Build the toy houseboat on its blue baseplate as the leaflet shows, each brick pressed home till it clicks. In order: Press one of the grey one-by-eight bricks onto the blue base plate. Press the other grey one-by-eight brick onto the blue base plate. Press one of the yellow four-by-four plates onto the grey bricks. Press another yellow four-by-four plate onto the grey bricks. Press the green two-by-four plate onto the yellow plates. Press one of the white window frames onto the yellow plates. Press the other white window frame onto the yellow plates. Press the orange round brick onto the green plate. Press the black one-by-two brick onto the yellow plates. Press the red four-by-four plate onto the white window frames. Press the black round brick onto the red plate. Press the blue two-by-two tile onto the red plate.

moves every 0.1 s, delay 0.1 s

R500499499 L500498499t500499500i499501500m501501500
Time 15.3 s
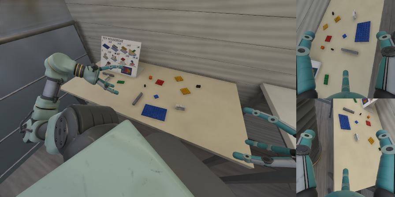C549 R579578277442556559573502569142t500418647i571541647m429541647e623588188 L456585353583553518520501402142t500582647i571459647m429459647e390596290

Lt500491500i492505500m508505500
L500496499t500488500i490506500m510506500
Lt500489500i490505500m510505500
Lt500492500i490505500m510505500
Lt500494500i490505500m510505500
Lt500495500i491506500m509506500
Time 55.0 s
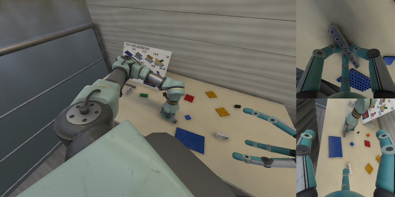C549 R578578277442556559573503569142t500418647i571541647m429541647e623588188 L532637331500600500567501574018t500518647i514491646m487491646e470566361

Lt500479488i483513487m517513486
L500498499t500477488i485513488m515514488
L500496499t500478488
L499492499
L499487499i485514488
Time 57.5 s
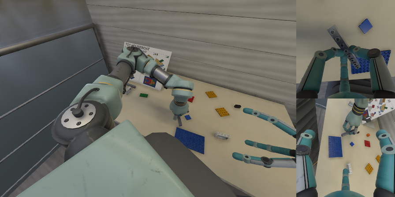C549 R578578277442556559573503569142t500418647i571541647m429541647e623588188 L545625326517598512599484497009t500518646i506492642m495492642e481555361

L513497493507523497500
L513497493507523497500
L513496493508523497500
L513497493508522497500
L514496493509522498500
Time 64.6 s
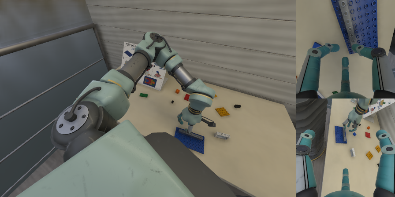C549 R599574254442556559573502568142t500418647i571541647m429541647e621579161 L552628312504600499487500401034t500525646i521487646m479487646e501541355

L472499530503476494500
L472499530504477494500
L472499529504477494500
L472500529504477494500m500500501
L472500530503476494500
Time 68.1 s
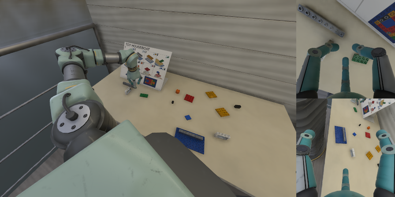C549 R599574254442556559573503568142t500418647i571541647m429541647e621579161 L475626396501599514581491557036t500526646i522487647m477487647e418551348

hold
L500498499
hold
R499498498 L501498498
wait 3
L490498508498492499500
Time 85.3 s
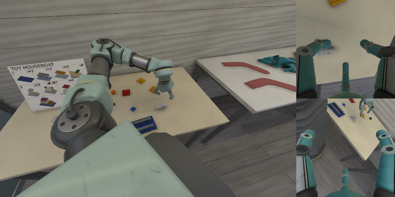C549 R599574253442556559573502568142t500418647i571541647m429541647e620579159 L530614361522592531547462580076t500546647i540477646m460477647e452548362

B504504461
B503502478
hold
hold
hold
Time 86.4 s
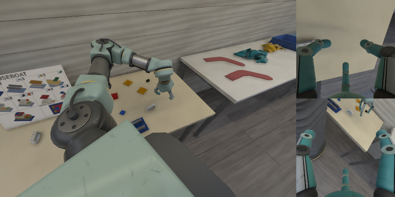C549 R599574253442556559573503568142t500418647i571541647m429541647e621580161 L528614363521593531547462580076t500546647i540477646m460477647e446548360

L451501540500500504500
L447503543501499506500
L445506544503499507500
L446509543505499507500
L445512542506499507500
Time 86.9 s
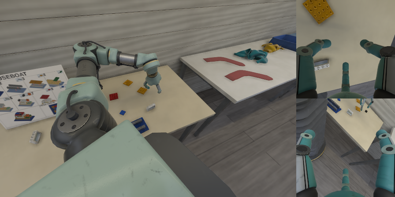C549 R599574253442556559573502568142t500418647i571541647m429541647e621580161 L508615380514593533549465580076t500546647i540477646m460477647e428550354

L445514541506499506500
L444514540505499506500
L444514540500499506500
L444514540495499506500
L444512540488499506500
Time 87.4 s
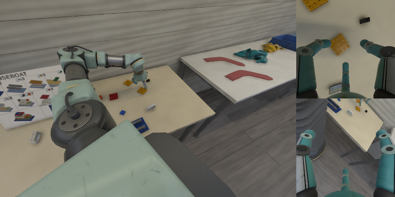C549 R599574253442556559573502568142t500418647i571541647m429541647e621580161 L484622398505593537551465579076t500546647i540477646m460477647e417552348

L443511539484500505500
L445509537481500504500
Re500501501 L447509535480500502500e523498514
L455511529481500501500
L465513523484500500500
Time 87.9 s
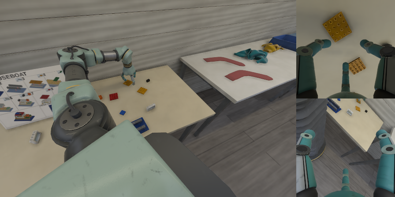C549 R599574253442556559573502568142t500418647i571541647m429541647e621580161 L463627412499599515552487584076t500546647i540477646m460477647e420552349

L478511514489501500500
L488507506
L496501501499500500500
hold
hold
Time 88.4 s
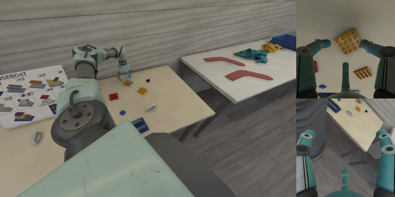C549 R599574253442556559573503568142t500418647i571541647m429541647e621580161 L453632418500600500553500585076t500546647i540477646m460477647e429553354

hold
hold
L500498499
L501497499
hold
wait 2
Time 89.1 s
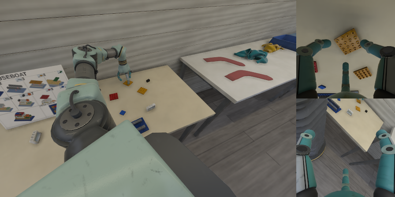C549 R599574253442556559573503568142t500418647i571541647m429541647e621580161 L453631418500600500552500585076t500546647i540477646m460477647e429553354

L500506499
L500514499
L500520499
L500519499
L500512498
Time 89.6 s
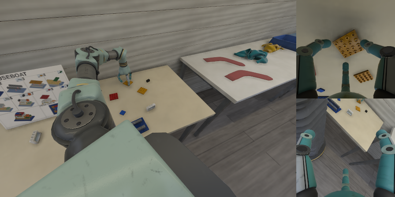C549 R599574253442556559573502568142t500418647i571541647m429541647e621580161 L454636418500600500552500585076t500546647i540477646m460477647e430555355

hold
hold
Li496502500m504502500
Li490506500m511506500
Li490506500
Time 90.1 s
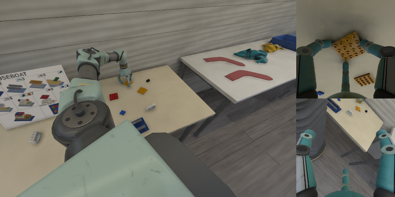C549 R599574253442556559573502568142t500418647i571541647m429541647e621580161 L454639418500600500552500585073t500546647i538478646m462478647e431556355

Lt500497500i499500500m501501499
Lt500490499i494503499m506503498
Lt500490499i493503498m507504498
Lt500490499i491505498m509505498
Lt500491498i490506497m510505497
L500499499i489506497m510506497
L500497499t500491498i488507497m512507497
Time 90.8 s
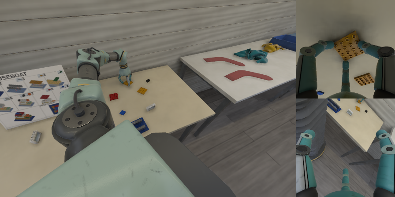C549 R599574253442556559573502568142t500418647i571541647m429541647e621580161 L454638418500600500552500585062t500539646i534481646m467481646e431556355

L500493499t500491498i487507496m513507496
L500487499t500490498i486508496m514508496
L500483499t500491498i485507496m515507496
L500486498
L500491498
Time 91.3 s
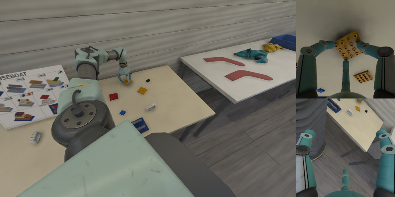C549 R599574253442556559573503568142t500418647i571541647m429541647e621580161 L454635418500600500552500585059t500537646i533482646m467482646e430555355

hold
hold
hold
L510491493503496500500
L521485485506492500500
L534479475509488499500
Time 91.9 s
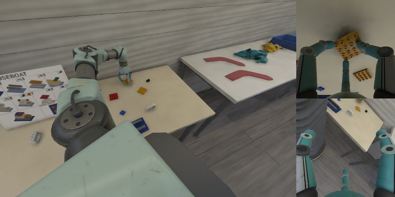C549 R599574253442556559573503568142t500418647i571541647m429541647e621580161 L455633417500600501551499586059t500537646i533482646m467482646e429554354

L542477469511485498500
L548476465512483497500
L550476464512482496500
L550477462511482494500
L549478462511482492500
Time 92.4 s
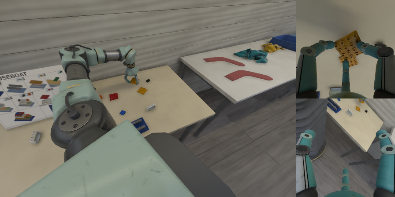C549 R599574253442556559573503569142t500418647i571541647m429541647e621580161 L473624405500598518530483594059t500537646i533482646m467482646e420552350

L548479460510482491500
L547480458509482490500
Re500501501 L546482456508483488500e512495507
L544484455507483487500
L543485454505484487500
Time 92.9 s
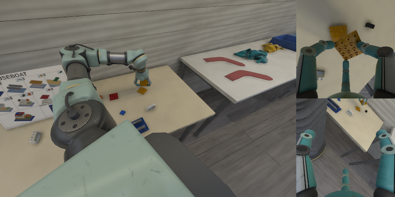C549 R599574253442556559573503568142t500418647i571541647m429541647e621580161 L494616388507594533502467594059t500537646i533482646m467482646e421551350

L540487454502484487500
L534489459499487489500
L526491468497489491500
L515494480
L507496490
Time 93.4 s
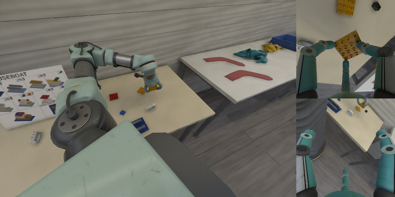C549 R599575253442556559573503568142t500418647i571541647m429541647e621580161 L509611371515592537477467592059t500537646i533482646m467482646e430549355

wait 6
L499499500
hold
hold
L499499499
hold
hold
B497501500
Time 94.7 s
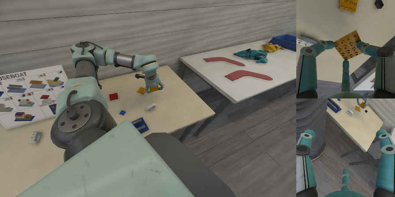C549 R599575253442556559573502568142t500418647i571541647m429541647e621580161 L510611371516592536476468592059t500537646i533482646m467482646e431549355

B488504500
B474509500
B461514500
B450518501
B444521501
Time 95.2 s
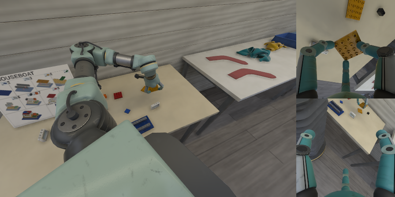C549 R598575253442556559573503569142t500418647i571541647m429541647e622580161 L509611370515592536476468592059t500537646i533482646m467482646e431549355

B441522501
B442521501
B446519501
B454516500
B465513500
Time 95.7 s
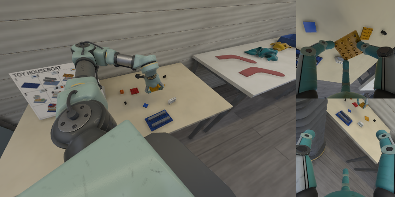C549 R599574254443556559573502568142t500418647i571541647m429541647e624580162 L510611371516592536476468592059t500537646i533482646m467482646e434550356

B479508500
hold
hold
hold
hold
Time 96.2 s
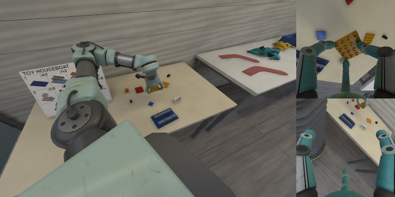C549 R600575254442556559573503568142t500418647i571541647m429541647e621580161 L510612371515592536476468592059t500537646i533482646m467482646e431549355

hold
hold
hold
hold
hold
